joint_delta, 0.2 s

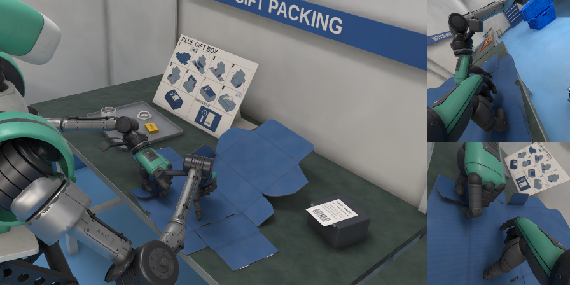R joints 45 28 -50 95 49 -62 -15, 524 -26 14, 12 -5 -99, 50 86 2, 70, tips 15 -12 123, 15 101 125, 6 43 74, -10 40 66, -21 39 59. L joints 26 41 -37 110 74 -57 -40, 429 56 16, 6 -22 -97, -27 94 -23, 23, tips 16 -20 107, 17 -73 107, 6 -44 74, -10 -40 66, -22 -39 60. Torso joints 250. Base. Camera -33 -926 817, 48 73 -49, 85 -52 6

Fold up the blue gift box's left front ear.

R495497495487495505500485t505509503i501491502m500500500r500500500l500500500 L502498500496502499497499t500499500i500500500m500500500r500500500l500500500 B500500500
